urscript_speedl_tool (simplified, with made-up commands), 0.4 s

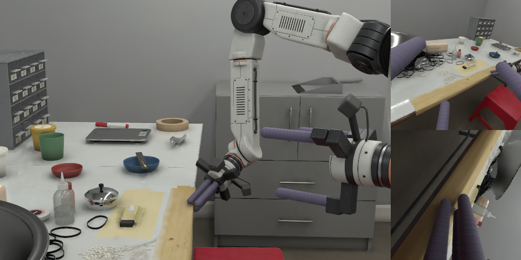R 2 539 1384, -60 42 -68, 53 -43 -73, 15. L 147 246 861, -77 7 64, 58 -34 74, 116. Camera 544, 0 24 97, 100 0 0

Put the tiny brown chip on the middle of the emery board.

right: speedl(in_tool([0.003, -0.002, 0.000, 0.00, 0.00, 0.00]), a=5)
right: rq_move(230)
left: speedl(in_tool([0.000, 0.000, 0.000, 0.00, 0.00, 0.00]), a=5)
left: rq_move(0)
